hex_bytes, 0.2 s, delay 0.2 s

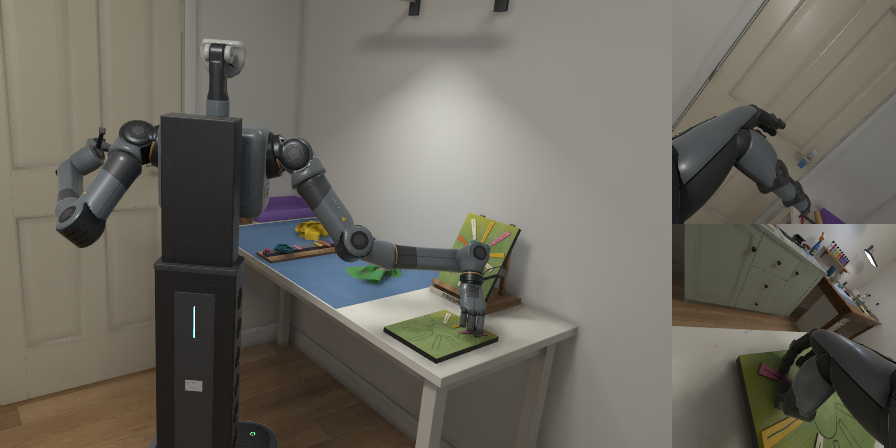R 430 667 1385, 0 100 -1, -17 -1 -99, 1, tips 17 32 108, 25 56 109, 6 45 63, -14 43 56. L -728 302 1856, 42 12 90, 89 11 -44, 96, tips 17 13 122, 29 -106 123, 6 -107 125, -18 -107 121. Camera 683, 2 27 96, 100 -8 0

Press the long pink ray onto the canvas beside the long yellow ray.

800800800800800800DF98017D680780F8508078007F384E7FE7F883C800800800800800800000800800800800800800800800800800800800
